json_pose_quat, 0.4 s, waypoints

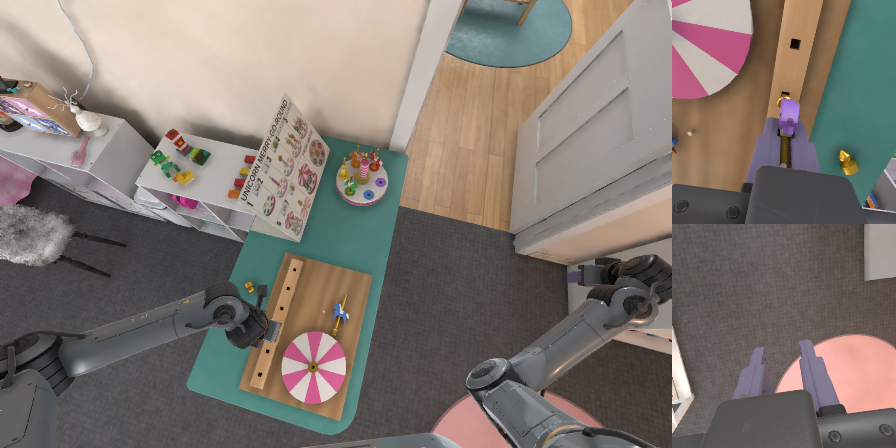R 279 -660 234, 13 -22 -97, -29 -94 18, 30. L 243 186 120, 0 0 -100, 36 93 0, 12. Base. Head -6 69. Camera 216 -5 960, 36 -4 -93, -10 -100 0
{"right": {"position": [0.279, -0.660, 0.234], "rotation": [0.102, 0.982, -0.139, 0.082], "gripper": 0.030}, "left": {"position": [0.243, 0.186, 0.120], "rotation": [0.001, 0.182, 0.983, -0.001], "gripper": 0.012}, "base": [0.000, 0.000, 0.000], "head": [-0.098, 1.200]}

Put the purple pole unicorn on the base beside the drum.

{"left": {"position": [0.242, 0.186, 0.139], "rotation": [-0.002, 0.184, 0.983, 0.000], "gripper": 0.000}}
